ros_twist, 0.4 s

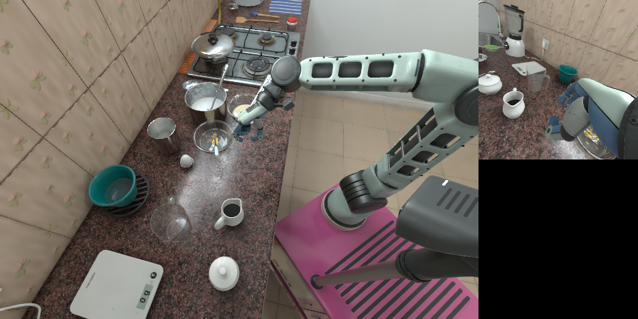R 546 279 218, -36 26 -90, 40 91 10, 15, tips 14 20 90, 15 58 92, 5 37 62, -8 34 55, -18 33 50. Camera 219 500 742, 46 -27 -85, -52 -86 -1

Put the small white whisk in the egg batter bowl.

finished: true
